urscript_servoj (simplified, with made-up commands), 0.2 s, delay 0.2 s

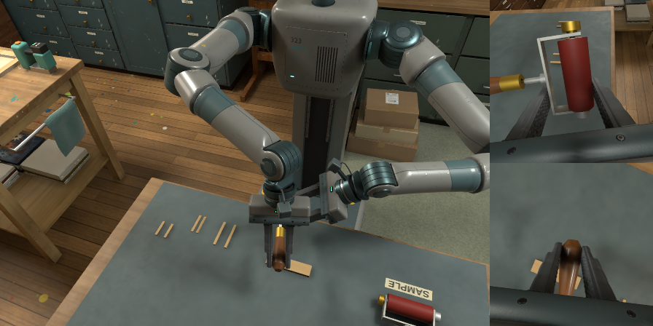R joints 103 3 -107 72 -90 66 56, 749 90 141, 34 10 -93, 27 -96 0, 31. L joints 65 49 -71 116 -92 43 -16, 593 58 111, 22 -79 -58, -96 -28 0, 63. Torso joints 699. Camera 1150 227 915, -62 -31 -72, -37 93 -7
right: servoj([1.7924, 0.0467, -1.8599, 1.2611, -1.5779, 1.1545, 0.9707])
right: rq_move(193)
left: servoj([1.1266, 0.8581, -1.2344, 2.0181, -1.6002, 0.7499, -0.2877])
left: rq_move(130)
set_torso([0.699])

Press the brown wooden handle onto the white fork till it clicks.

right: servoj([1.8022, 0.0652, -1.8635, 1.3160, -1.5883, 1.1532, 1.0082])
right: rq_move(212)
left: servoj([1.1255, 0.8595, -1.2328, 2.0192, -1.5975, 0.7474, -0.2896])
left: rq_move(208)
